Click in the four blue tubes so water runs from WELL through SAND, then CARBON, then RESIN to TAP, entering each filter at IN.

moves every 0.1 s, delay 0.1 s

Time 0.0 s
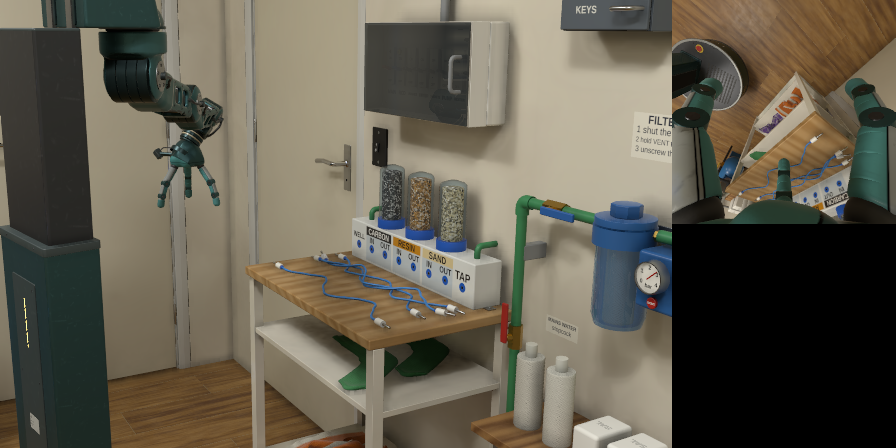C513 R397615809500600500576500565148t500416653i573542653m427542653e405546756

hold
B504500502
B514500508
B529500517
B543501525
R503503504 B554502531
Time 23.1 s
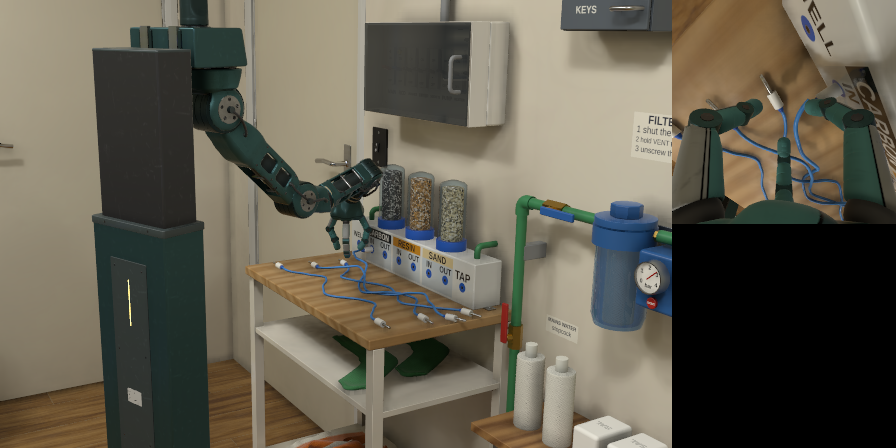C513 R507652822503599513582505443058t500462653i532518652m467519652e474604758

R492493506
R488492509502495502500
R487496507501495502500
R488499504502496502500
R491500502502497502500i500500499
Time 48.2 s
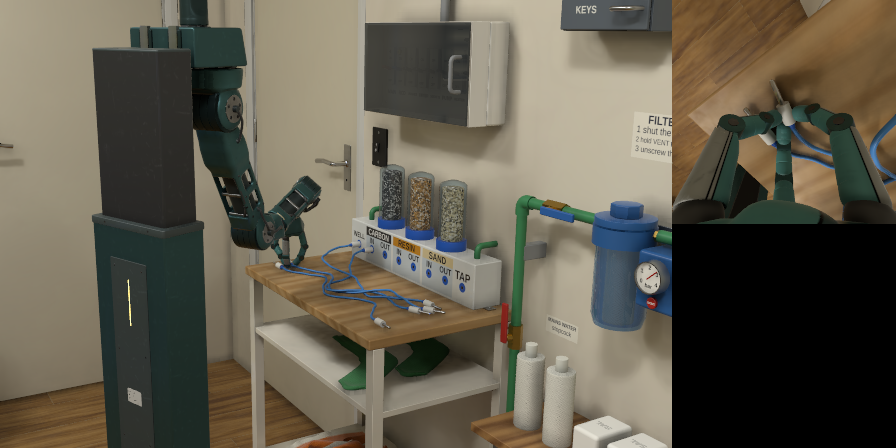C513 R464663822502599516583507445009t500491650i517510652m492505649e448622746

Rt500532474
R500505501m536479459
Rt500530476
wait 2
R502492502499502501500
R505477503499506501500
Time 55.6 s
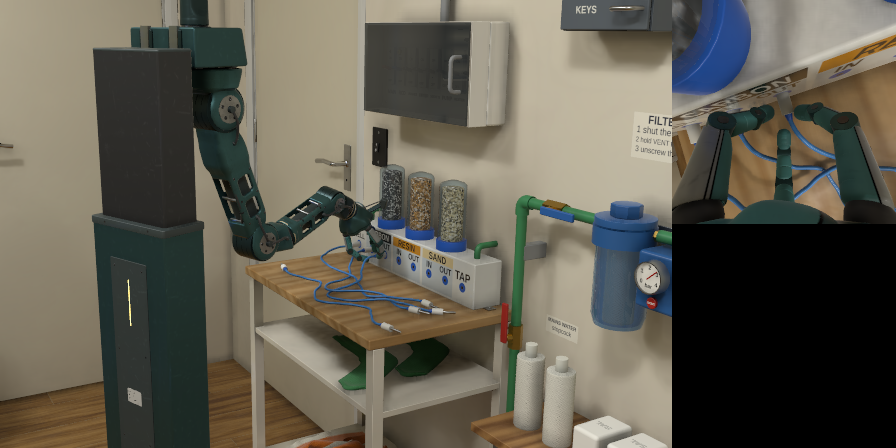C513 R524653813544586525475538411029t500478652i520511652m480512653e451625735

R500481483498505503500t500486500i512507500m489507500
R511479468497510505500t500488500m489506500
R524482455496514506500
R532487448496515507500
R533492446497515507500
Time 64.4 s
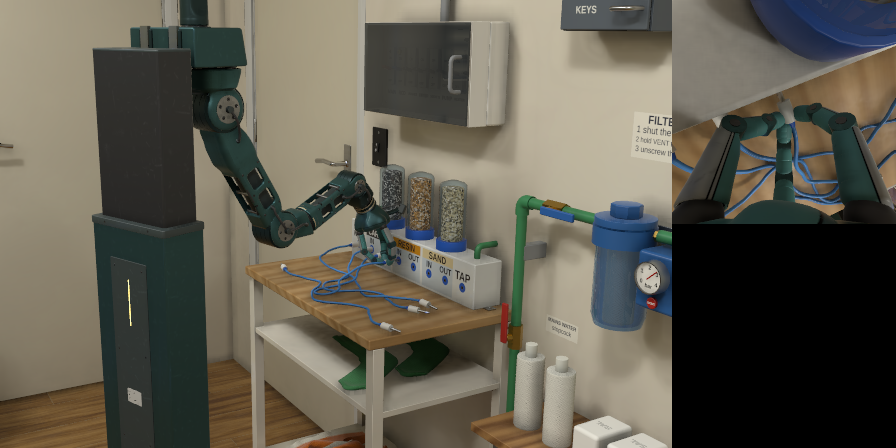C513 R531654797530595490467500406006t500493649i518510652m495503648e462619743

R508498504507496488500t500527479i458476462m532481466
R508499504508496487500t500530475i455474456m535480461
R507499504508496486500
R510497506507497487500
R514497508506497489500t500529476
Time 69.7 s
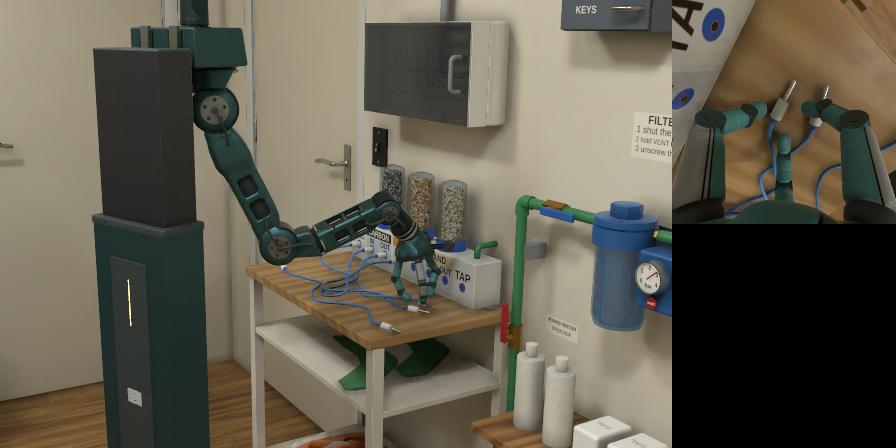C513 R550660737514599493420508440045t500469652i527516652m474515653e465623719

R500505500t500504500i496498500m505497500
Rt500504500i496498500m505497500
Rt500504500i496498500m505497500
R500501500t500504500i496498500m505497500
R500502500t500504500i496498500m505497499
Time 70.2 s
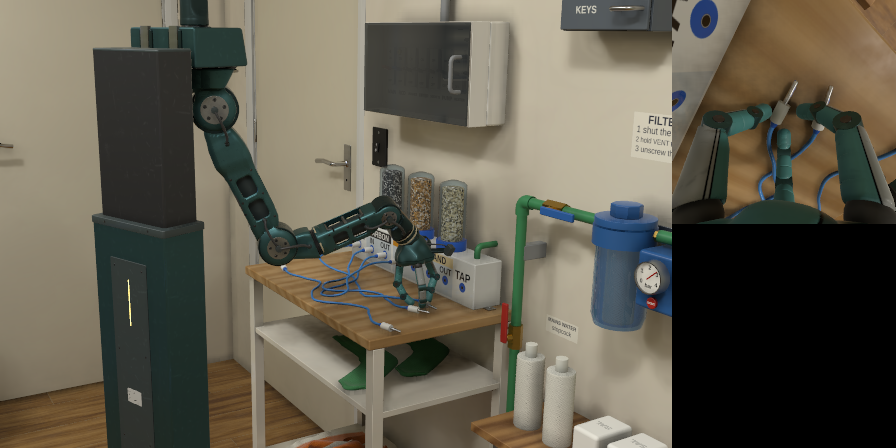C513 R550662737515599493420508440031t500475652i522513652m481511653e465623719

R500503500t500504500i496498500m505497499
R500503500t500504500i496498500m504498500
R500504500t500504500i496498500m503498500
R500505500t500499500i496498500m500500501
Ri496497500m498501501
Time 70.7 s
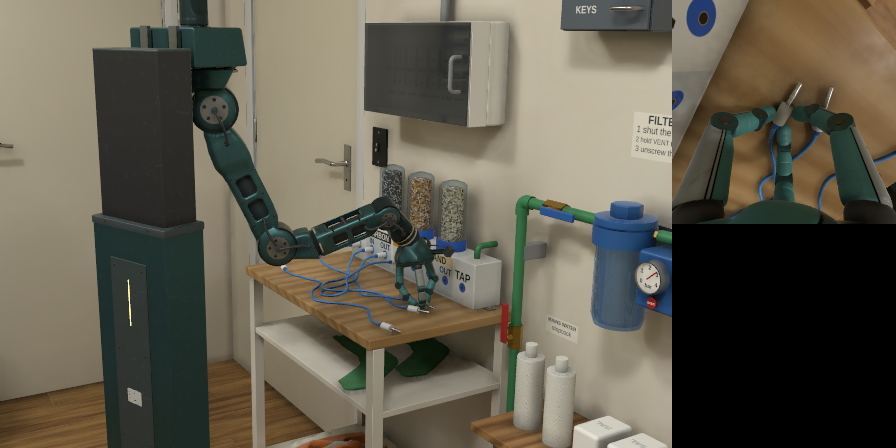C513 R550663737515599494420508440018t500480652i516509652m488507652e464623719

R501506499t500508496i491495495m507496496
Rt500525487i474485481m525486482
R501505499t500537475i462478463m537478464
Rt500540472i462478459m539478458
Ri465480462m536479460
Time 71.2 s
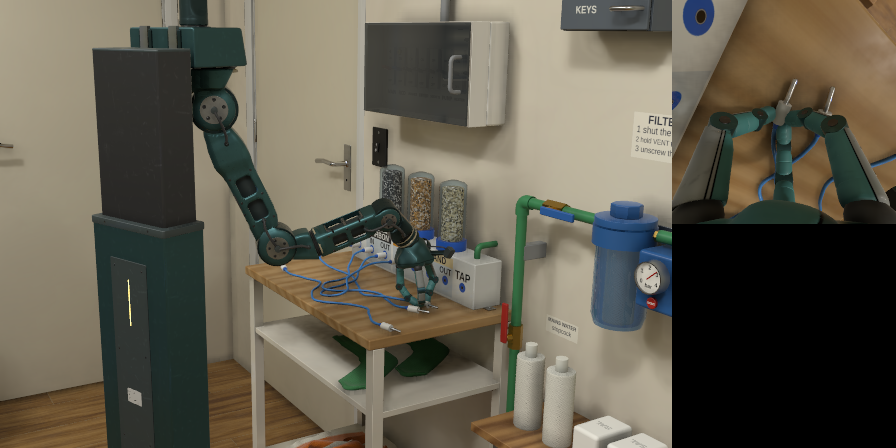C513 R550663737515599494420508440007t500480652i507504648m493504648e464623719

Rm535480461
hold
hold
R499494502499494502500
R498485504498487503500
R497479508498481503500t500539474i467481466m533481465
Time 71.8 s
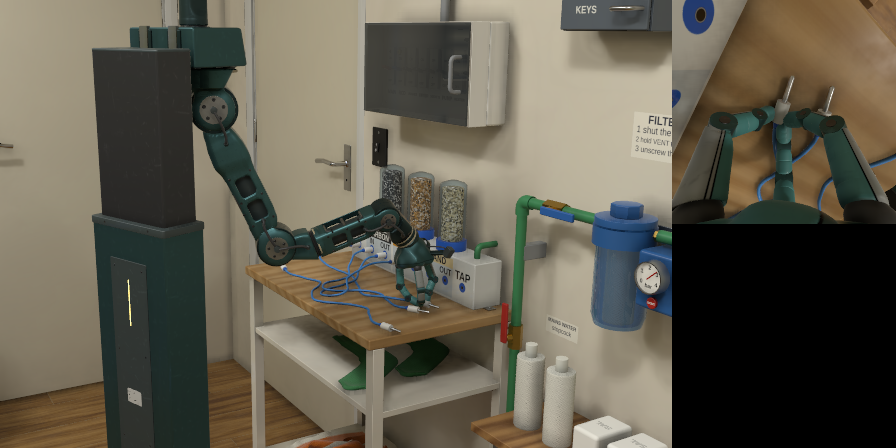C513 R550663737514599494422507438006t500480652i507504648m495503648e464623719

R493481511498477503500t500534479i472484474m529483473
R491485514498475502500t500531482i475486478m525485477
R490489515498474502500t500534478i472484473m529483472
R491492515498474502500t500534479
R492494515499474501500t500531482i475486478m526485477
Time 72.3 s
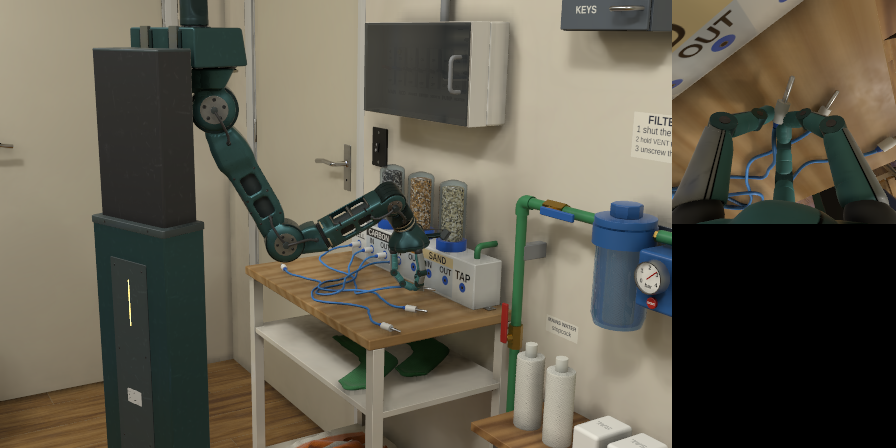C513 R546655743513599495452502412006t500480652i507504648m495503648e469621720

R492496515499474501500
R492497515500474500500
R492497515501474500500
R493499515501475499500
R495501515501477499500
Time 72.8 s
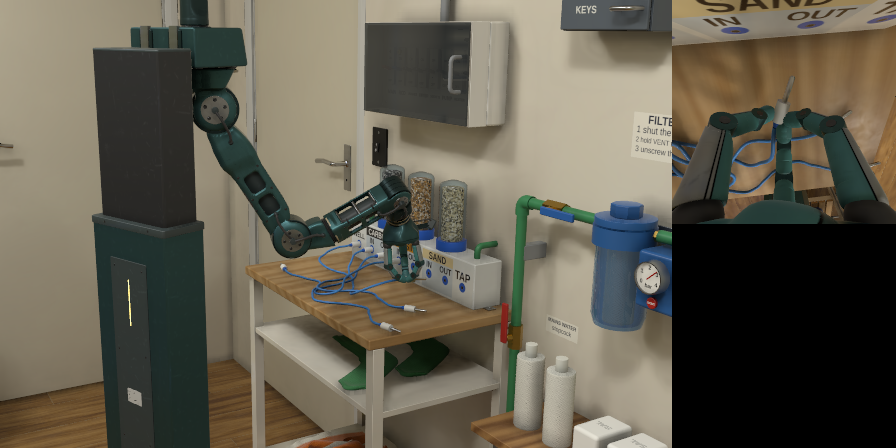C513 R542652751514599500497501400006t500479652i507504648m495503648e473619722

R496502513502479500500
R498503509502483500500
R500503506501487500500
R500502503
hold
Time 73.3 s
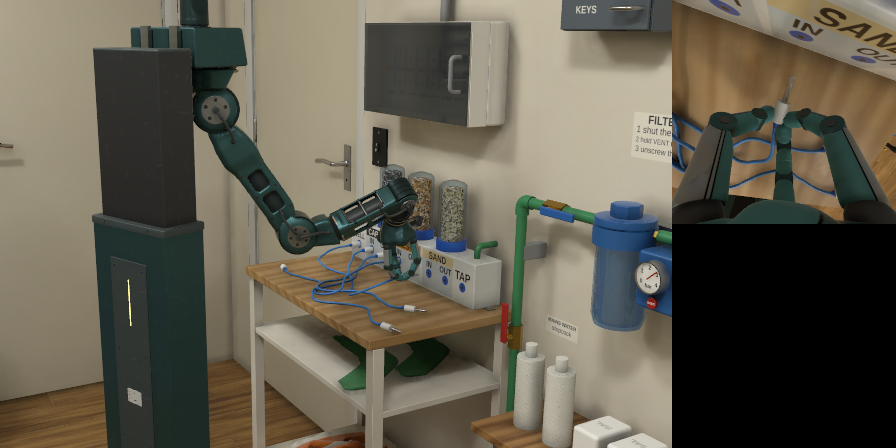C513 R540653757514599507531503405006t500479652i507504648m495503648e476617723

hold
R500500500500500500500
R502500501
R510500505501500500500
R517500509
R517500510
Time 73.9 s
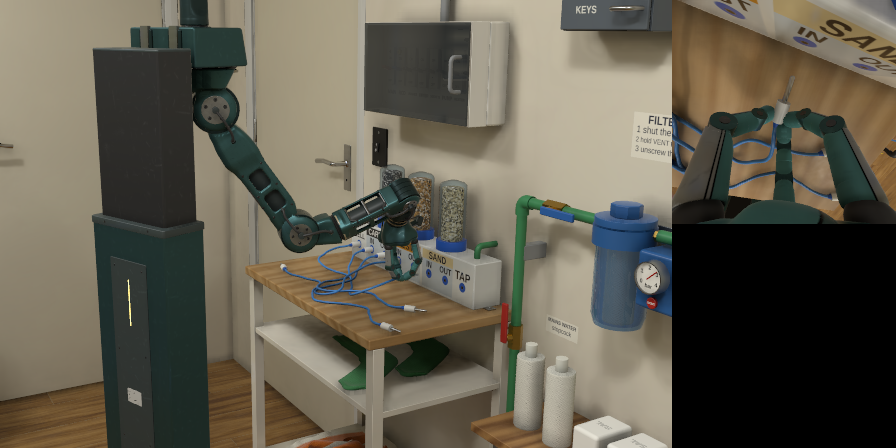C513 R542654758514599508533503406006t500479652i507504648m495503648e478616724

R513500508500500499500
R509500505
R507500504
R506499503
R505500503
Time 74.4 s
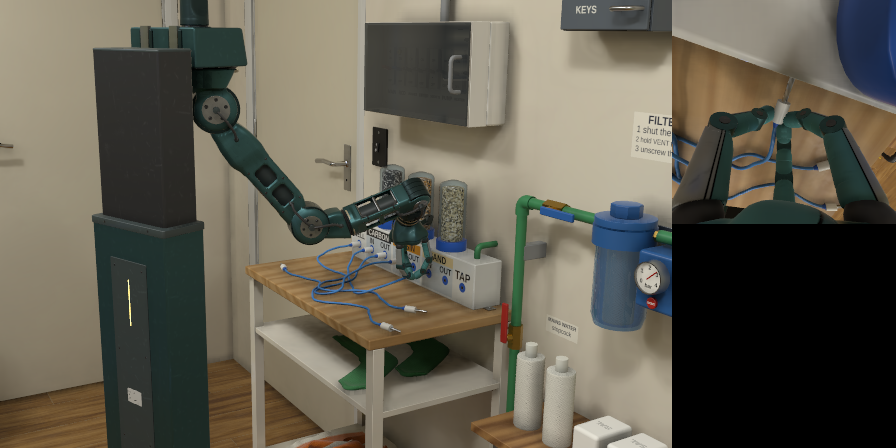C513 R548654762514599508533503406006t500479652i507504648m495503648e483612726

R504500502
hold
hold
hold
R502499501
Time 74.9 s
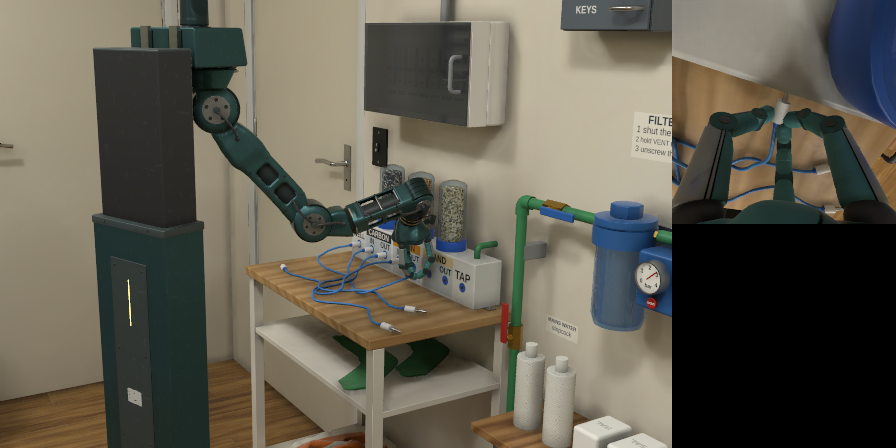C513 R550654762515599508533503406006t500479652i507504648m495503648e484611726

R504499502
R505499503502500497500
R506499503503500494500t500535478i472484473m529483472
R506499503505500490500t500538475i469482468m532481467
R506499503507500488500t500541471i466480462m535480461
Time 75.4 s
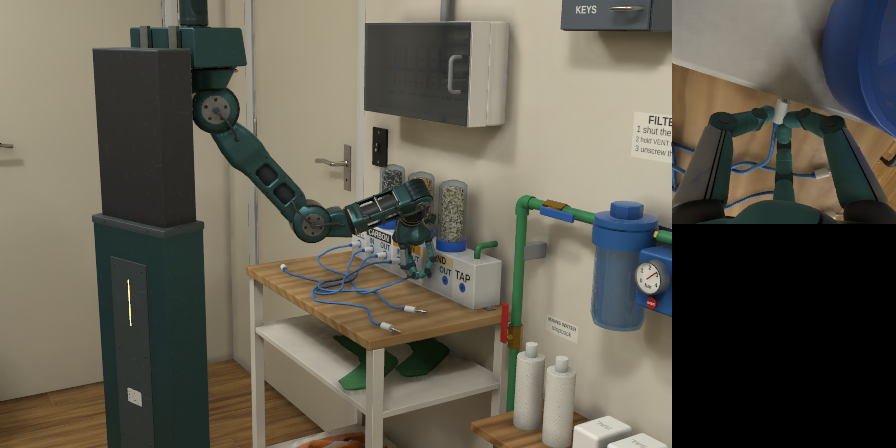C513 R551654763519598511533504406006t500479652i507504648m495503648e484611726

R506499503509500486500
R508498505509500484500
R511497506508500485500m534480462
R514497508507500487500
R516498509
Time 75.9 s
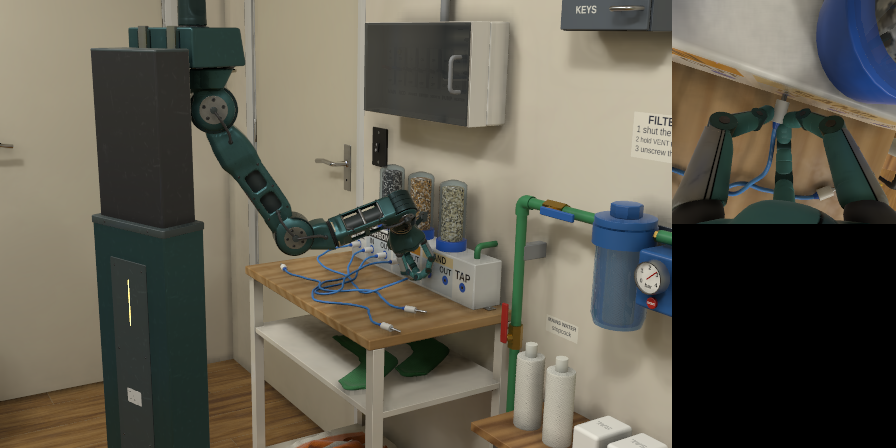C513 R553654764538589523534509407006t500479652i506504648m495503647e474618722

R515497509502500495500
hold
hold
R508496504
R502496501
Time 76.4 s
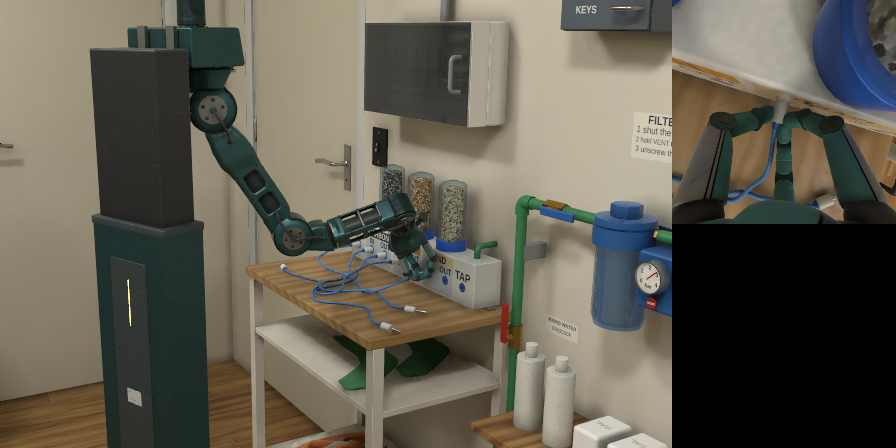C513 R554655765541588524535509407006t500479652i506503648m495503647e474618722

R499497500
R497497499
R497497499
R497497499
hold
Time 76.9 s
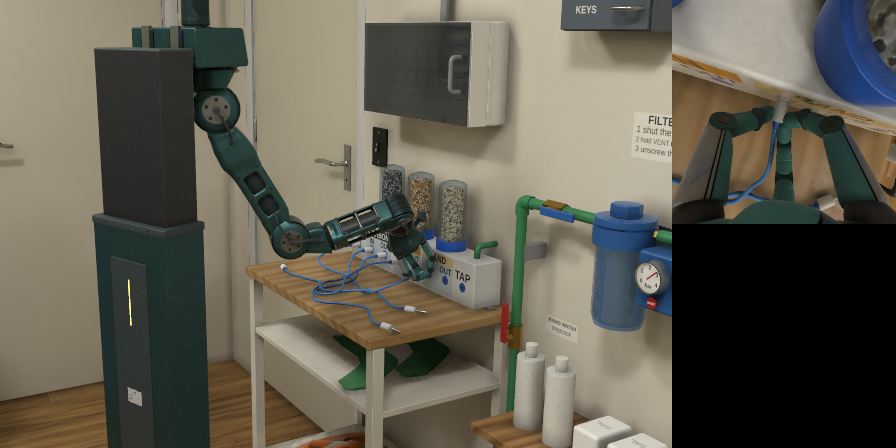C513 R554655765543587525535509407006t500479652i506504648m496503647e471620722

hold
R498497499t500538474i469482467m531482468
R499497500t500525487i483490486m516491487
Rt500506497i504503501m494504502
R497497499t500499500i513507504m485509505
R495498497i512507504m483510506
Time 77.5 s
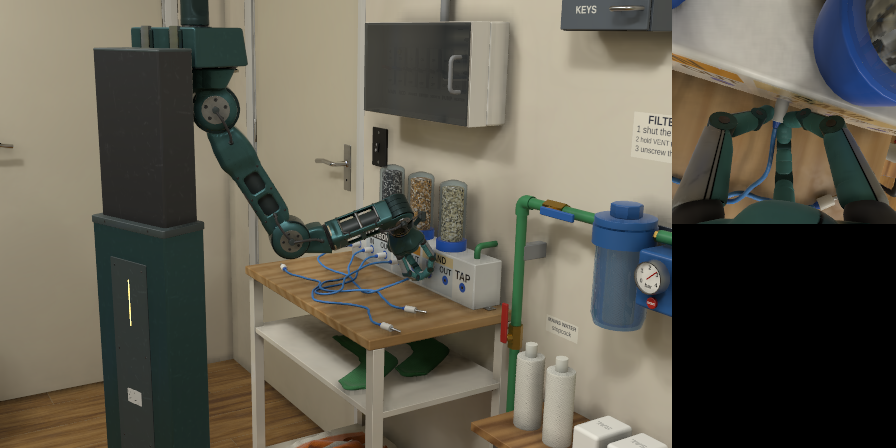C513 R554654765543587525535509407007t500478653i507504648m495503647e472619722

R493500495m484509506
Rm494504502
R498501498m501500500
hold
hold
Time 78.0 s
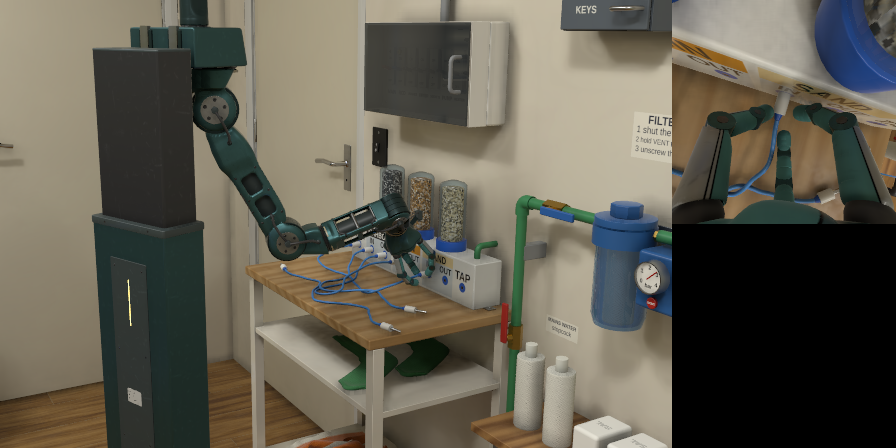C513 R552654764544586525535510407030t500477653i519511652m478513653e470621721

R494490494500503502500t500497500i503502501m499501500
R489480485500507504500t500491500i508505501m493504500
R485475471500513508500t500486500i513507501m488507500
R484479460499519511500i511506500
R486487455499522512500
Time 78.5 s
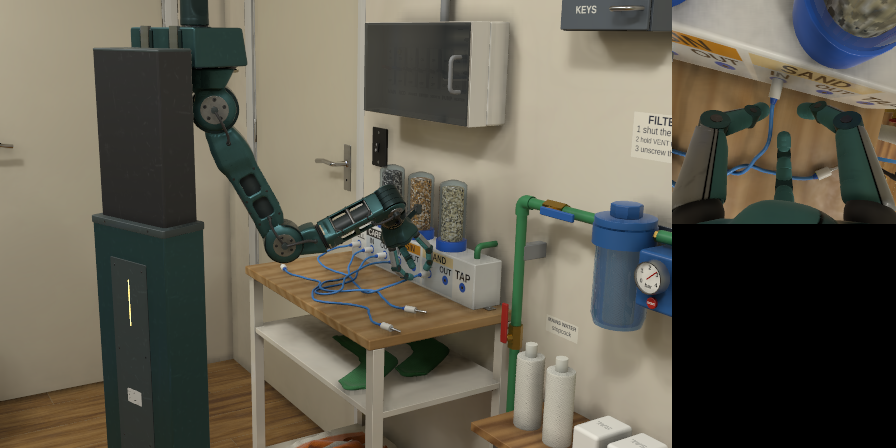C513 R548647757541589521525511404043t500469653i525515653m474515653e468622719

R489495455499523512500
R491502456500523512500
R492507459500523512500
R494513465500522511500
R495516471500519509500
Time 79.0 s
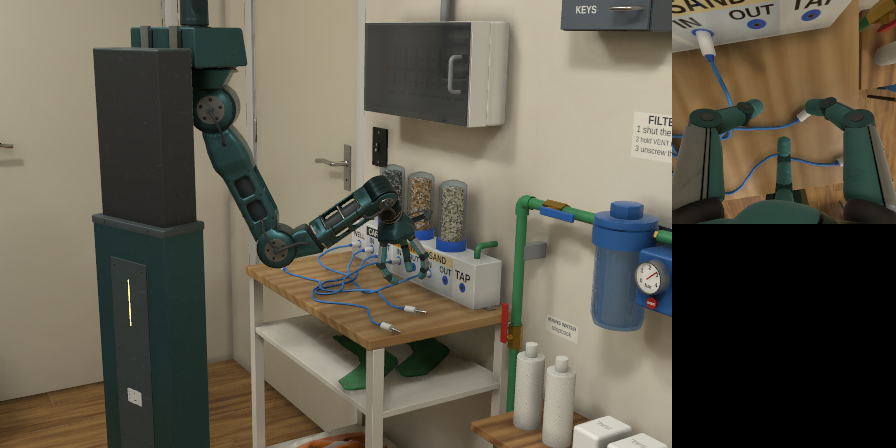C513 R542646734526596507483512402057t500463652i532519653m468518653e465623713

R496518480500515507500
R498517489499511505500
R499511496499506503500
hold
R500500500
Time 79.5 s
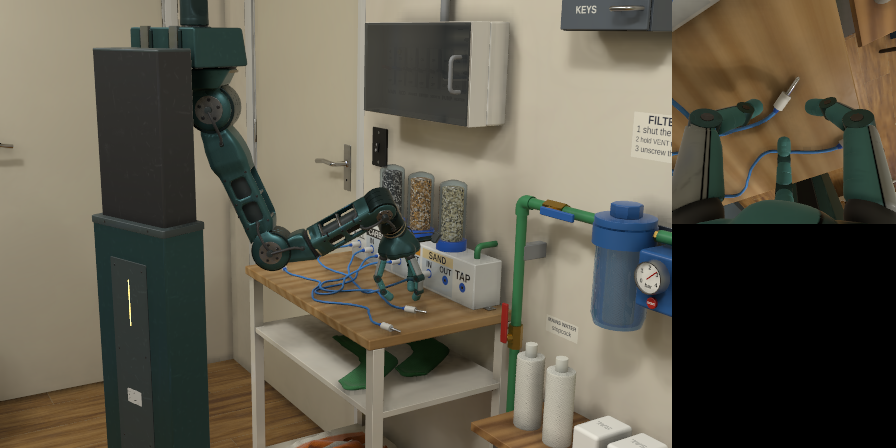C513 R540654725516599501458508410058t500463652i532519653m468518653e463624712

hold
R500500500500501500500t500503500i497498500m503498500
R502505500500504500500t500505500i495497500m505497500
R503511500500508500500t500505500
R503515500500508500500t500505500i495497500m505497500
R503515500500507500500t500505500i495497500m505497500
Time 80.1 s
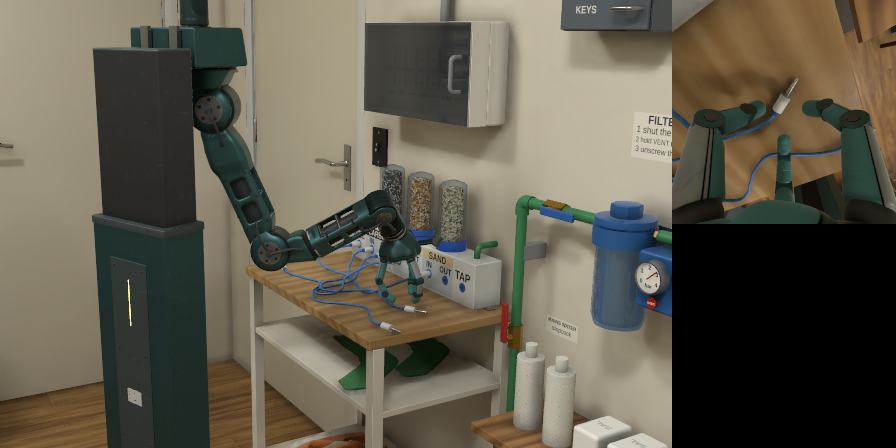C513 R541656724515599500453508412049t500467652i528516653m472516653e462624712

R502512500t500505500i495497500m505497500
R500510500t500505500i495497500m505497500
R500507501t500505500i495497500m505497500
R500505501t500505500i495497500m505497500
Rt500505500i495497500m505497500
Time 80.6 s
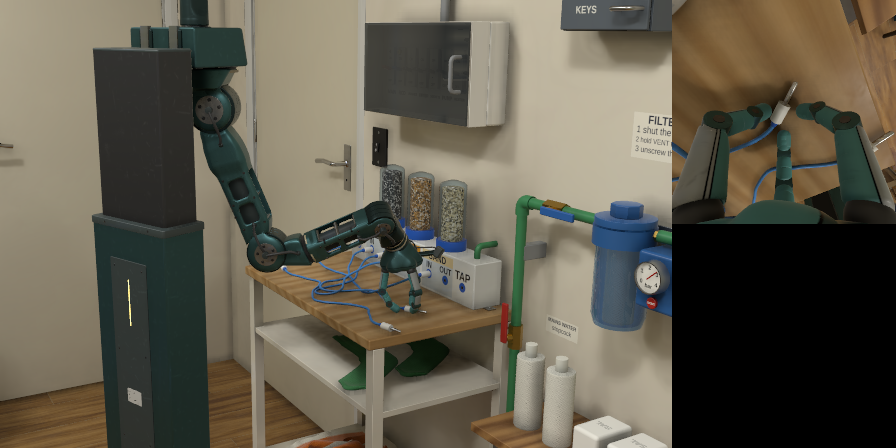C513 R542662724515599499448508415033t500475652i521512653m479512653e460625713

Rt500505500i495497500m505497500
R500502500t500505500i495497500m505497500
R500503500t500505500i495497500m505497500
R500504500t500499500i499499500m505497500
R500505499t500501500i497499499m501499500
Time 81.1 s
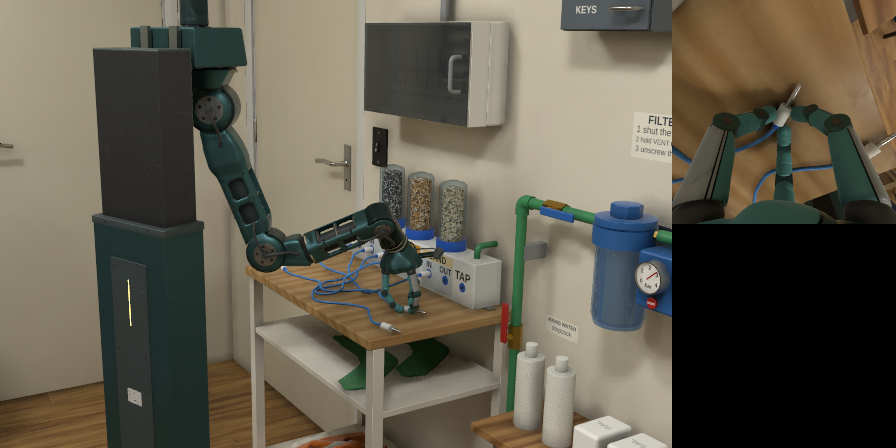C513 R542662725516599500448508415018t500481653i515509653m486508653e460625713

R500507499t500517492i479488487m519489488
R501507499t500533480i464479469m533481471
R501507500t500541468i458475454m541476455
Rt500541469i461478457
Rt500542469i463479458m536479459
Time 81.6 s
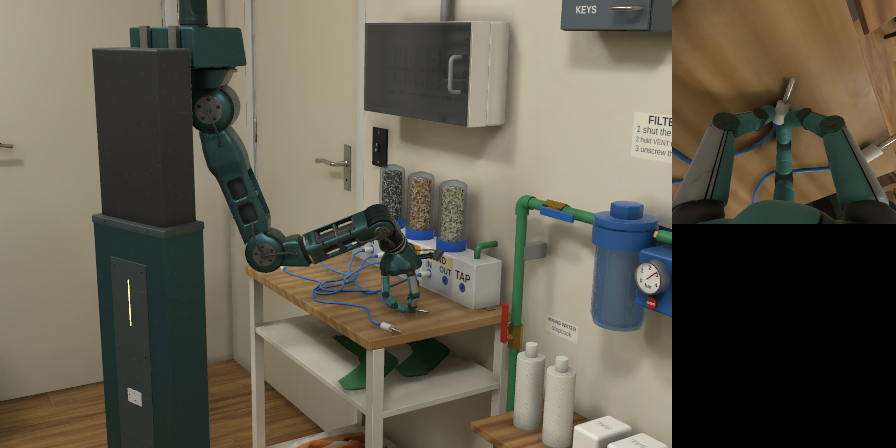C513 R541663725516599500448508415007t500480653i507504649m494504649e460625713

Ri464479459m536479460
hold
hold
R502495502500495501500
R504486505501489502500
R508481510503481502500t500541472i465480463m534480464
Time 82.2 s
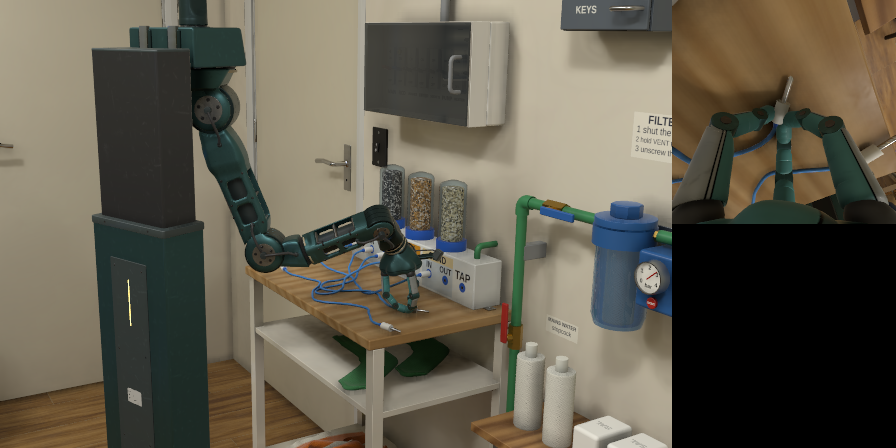C513 R541663725516599501450509414006t500480653i506504649m494503648e460625712

R509483513503476502500t500536477i470482471m530483472
R509487515504474502500t500533481i473484476m526485477
R509490516505474501500
R509493518506474501500
R509495518507474500500
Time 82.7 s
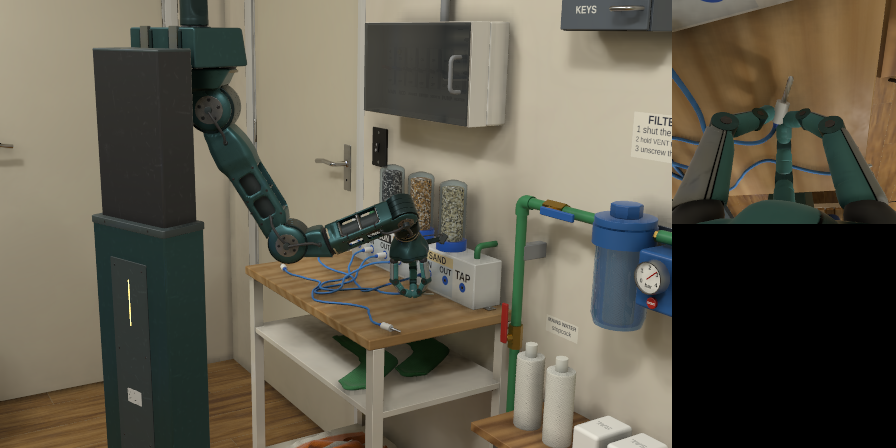C513 R546655732510599512487513402006t500479653i506504649m494503648e474619711

R508497517508476500500
R507498515508479499500
R505500512506484499500
R503502508504489500500
R501502504502494500500
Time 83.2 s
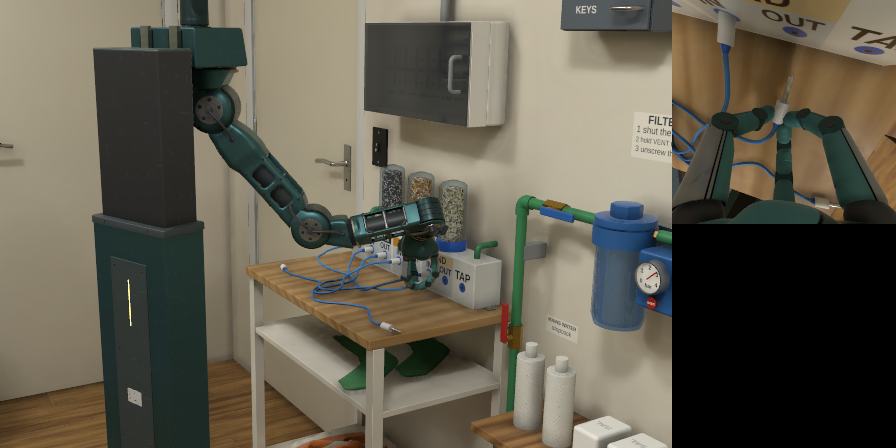C513 R549654740503596527526525407007t500479653i506504649m494503648e486610711

R500500501501498500500
hold
hold
R509500505501502500500
R518499510501503499500
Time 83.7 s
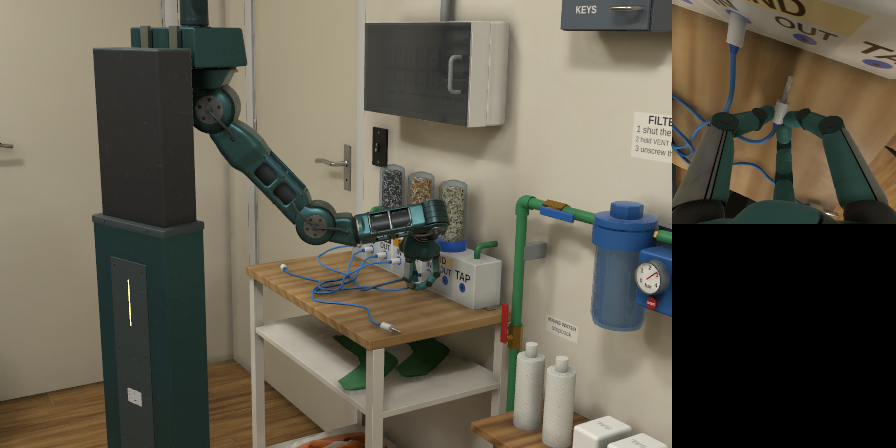C513 R549654741502596529531527409007t500479653i506504649m494503648e488608711

R519498511
R513499508
R509500505
R507500503
R506499503
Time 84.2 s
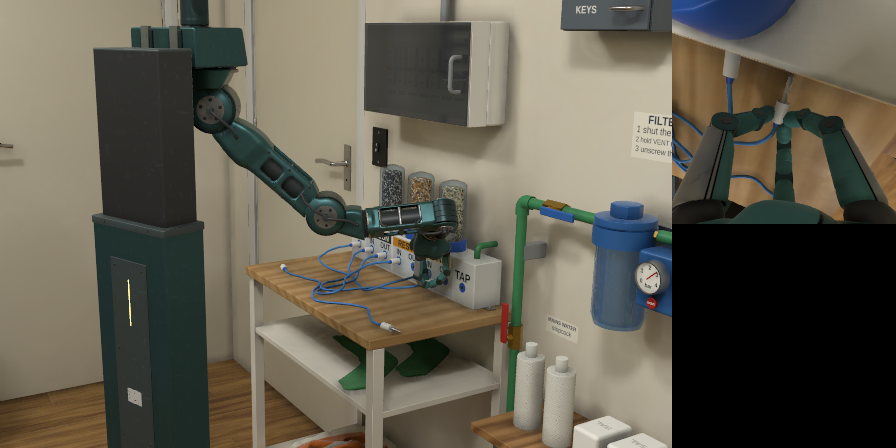C513 R557654746503595530529527408007t500479653i506504649m494503648e494603713

R505500503
hold
hold
hold
R502499501
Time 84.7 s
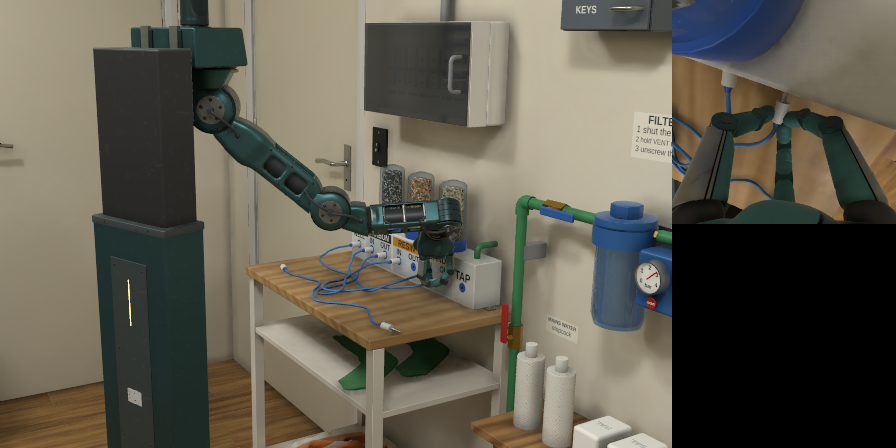C513 R559654747503596529529527408006t500479653i506504649m494503648e496601714

R504499502
R506499503501501498500
R506499503503502495500t500535478i471483473m528484474
R507499503505503491500t500538475i468481468m532482469
R509499504507504487500t500541471i465480462m535480463
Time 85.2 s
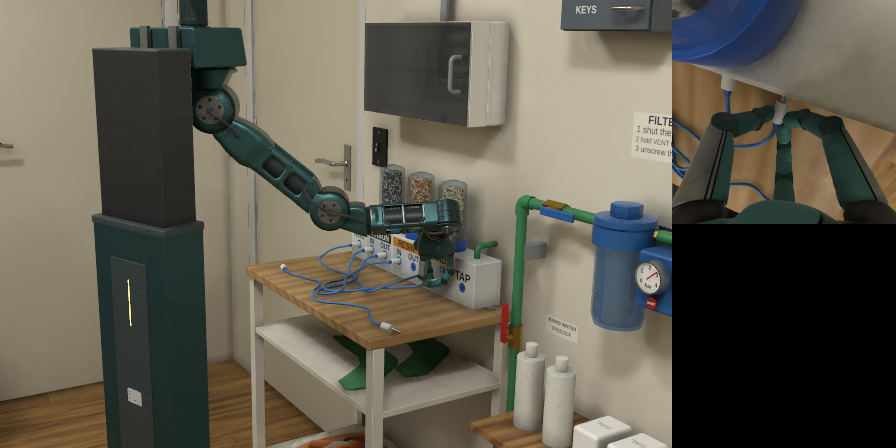C513 R560654747507595531529528408006t500479653i506504649m494503648e496601714

R508499505508504485500t500543469i464479459m536479461
R508498504509504484500
R512497506508504486500
R516497508506503488500
R519496510504502492500
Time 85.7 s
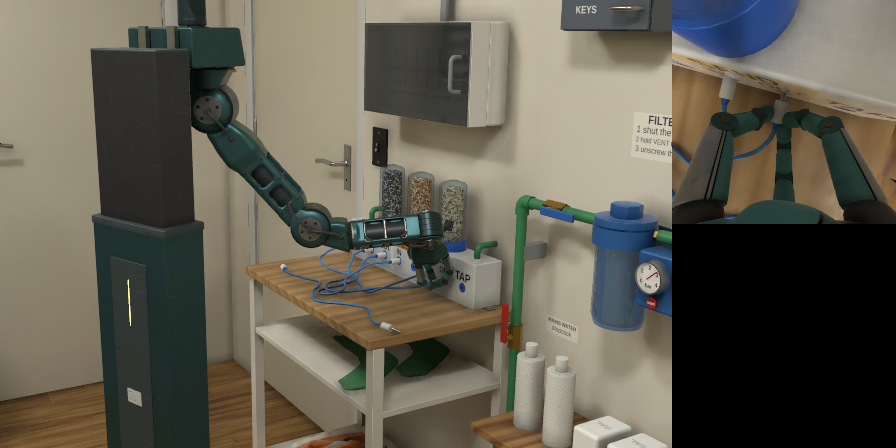C513 R561655748527587541529533410006t500479653i506503649m495503648e486610712

R518498510
hold
R512497506501501496500
R508497504
R502497501
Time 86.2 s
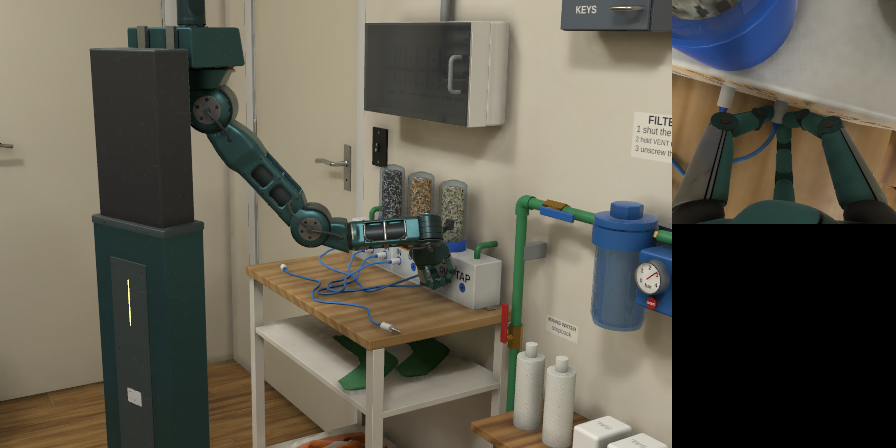C513 R563655750530585543530534411006t500479653i506503649m495503648e486610712

R499497499
R497497498
hold
hold
R498497499
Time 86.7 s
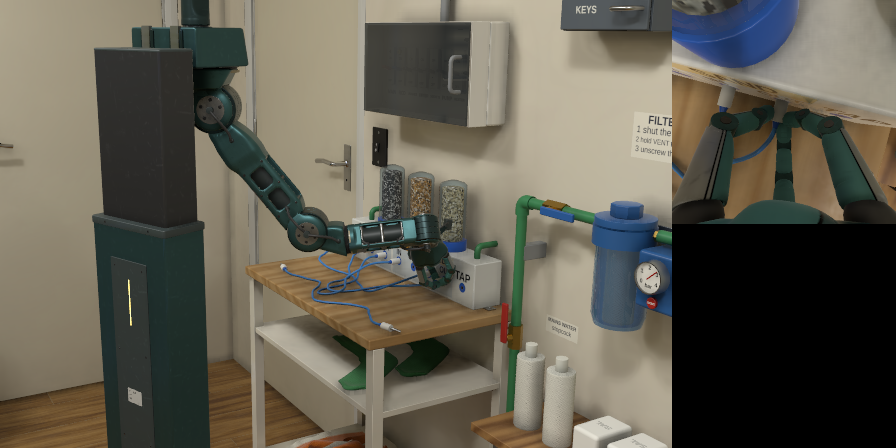C513 R563655749533584543530534411006t500479653i506503649m495503648e483612712

hold
Rt500543469i465480460m534480462
R499497499t500535478i473484473m526485475
R500497500t500516492i494496494m505497495
R499497499t500501499i511506503m488507504
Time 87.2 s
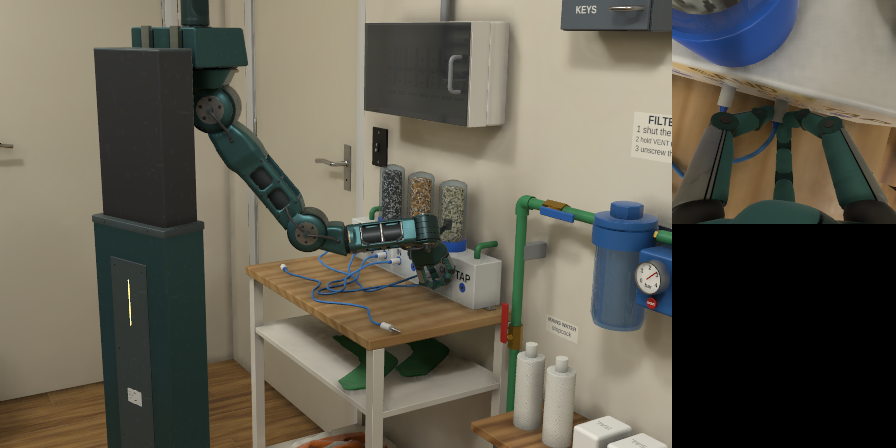C513 R563655749532584543530534411006t500479653i506503649m495503648e483612712

Rt500499499i513508504m485509505
R495499497i512507504m483510505
R493501496m489506503
R495501497m497501501
Rm502499500
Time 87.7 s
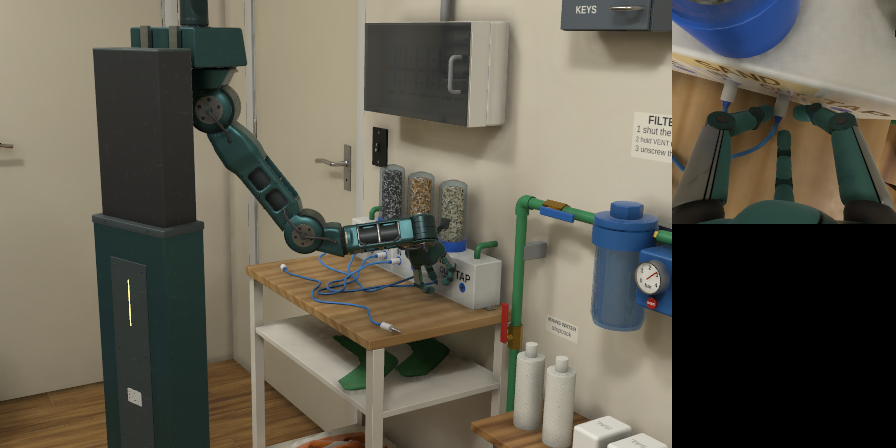C513 R561654748533584543530534411030t500477652i519511652m478513653e482613711

hold
hold
R495491491499503502500t500494500i505503500m496503500
R490482480498507503500t500487500i510506500m490506500
R482479464496513505500t500485500i512507500m488507500
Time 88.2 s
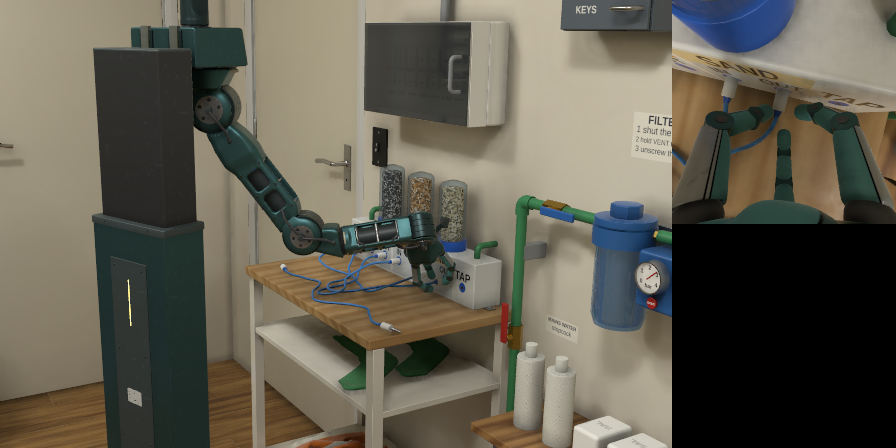C513 R560652746533585542527534410034t500474652i521512653m478512653e481614711

R474481453495517508500t500491500
R469486447494520509500
R467491447493522510500
R465497448493524510500
R463501450494526511500
